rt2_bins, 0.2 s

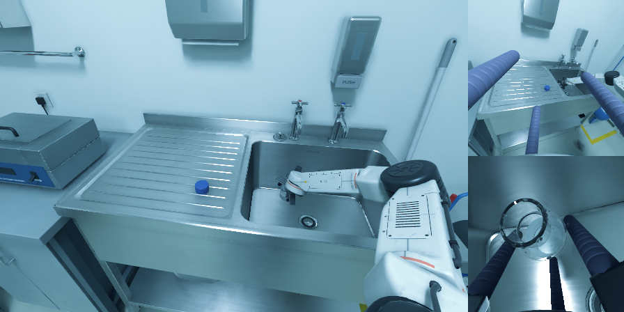R 622 -744 58, 48 -44 -76, -30 -89 33, 82. L 542 106 647, 43 -90 -7, -81 -42 41, 116. Camera 127 -54 804, 67 -49 -56, -59 -81 0

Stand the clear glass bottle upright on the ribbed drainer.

0 126 129 155 128 128 128 104 129 127 128 128 128 128 0
